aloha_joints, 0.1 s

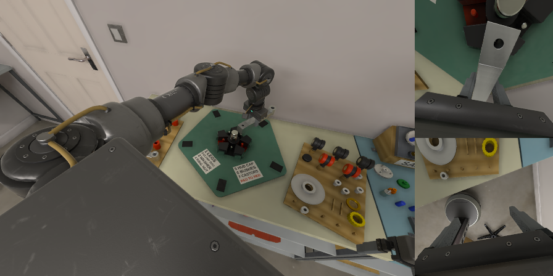R joints -62 140 41 131 -53 -3 156, 401 -309 201, 0 0 -100, 26 -97 0, 110. L joints 79 12 -92 35 -68 -4 97, 710 223 107, 18 -5 -98, 27 96 0, 34. Torso joints 843. Base. Head 39 52. Camera 110 45 712, 48 39 -79, 63 -78 0
[1.379, 0.203, -1.605, 0.607, -1.191, -0.068, 1.693, 0.31, -1.091, 2.440, 0.708, 2.283, -0.933, -0.046, 2.717, 1.00, 0.843, 0.000, 0.000, 0.000, 0.677, 0.907]

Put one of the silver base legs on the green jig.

[1.343, 0.171, -1.621, 0.530, -1.140, -0.059, 1.668, 0.22, -1.090, 2.439, 0.708, 2.286, -0.933, -0.048, 2.718, 1.00, 0.843, 0.000, 0.000, 0.000, 0.677, 0.907]
